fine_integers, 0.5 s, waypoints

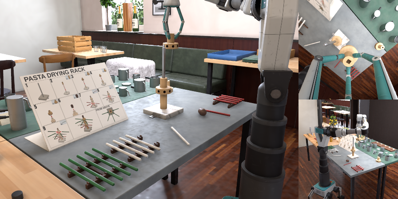R 456 -338 378, 0 0 -100, -19 -98 0, 29, tips 0 -20 199, 19 11 199, -18 11 199. Base. Camera 172 1029 470, 27 -92 -29, -96 -28 -1
45565,-33825,37769,31255,-3047,57,2921,0,-1998,19899,1889,1148,19946,-1789,1084,19920,0,0,0

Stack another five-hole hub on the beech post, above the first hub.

42037,-25269,41769,30946,-5658,8,1494,0,-337,19422,-306,-245,19056,283,-132,19126,-7,9,-4
